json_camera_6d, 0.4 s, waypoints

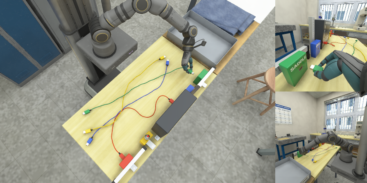R 308 -123 943, 45 70 55, -68 67 -29, 6, tips 13 26 104, 13 52 105, 5 38 53. Base. Camera 1695, 2 -37 -93
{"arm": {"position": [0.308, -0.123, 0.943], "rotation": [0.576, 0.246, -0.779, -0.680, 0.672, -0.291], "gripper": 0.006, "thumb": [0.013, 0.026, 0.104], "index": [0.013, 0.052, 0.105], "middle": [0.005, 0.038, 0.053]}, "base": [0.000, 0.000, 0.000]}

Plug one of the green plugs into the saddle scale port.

{"arm": {"position": [0.306, -0.122, 0.942], "rotation": [0.575, 0.247, -0.780, -0.681, 0.673, -0.290], "gripper": 0.000, "thumb": [0.014, 0.040, 0.100], "index": [0.015, 0.038, 0.100], "middle": [0.005, 0.038, 0.053]}, "base": [0.000, 0.016, 0.000]}
